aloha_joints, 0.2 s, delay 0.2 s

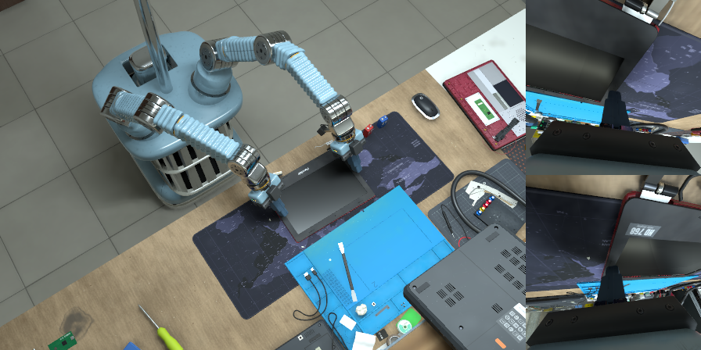R joints -30 46 -8 53 -18 51 8, 726 18 794, 60 20 -77, -32 95 0, 0. L joints -4 37 -1 50 -26 60 11, 735 293 798, 55 8 -83, -13 99 0, 0. Torso joints 250. Camera 1147 -345 2291, -34 23 -91, 56 83 1
[-0.073, 0.645, -0.022, 0.880, -0.450, 1.049, 0.198, 0.00, -0.519, 0.801, -0.132, 0.920, -0.322, 0.887, 0.148, 0.00, 0.250]

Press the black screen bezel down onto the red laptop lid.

[-0.064, 0.637, -0.027, 0.938, -0.453, 0.994, 0.211, 0.00, -0.517, 0.801, -0.137, 0.956, -0.325, 0.854, 0.158, 0.00, 0.250]
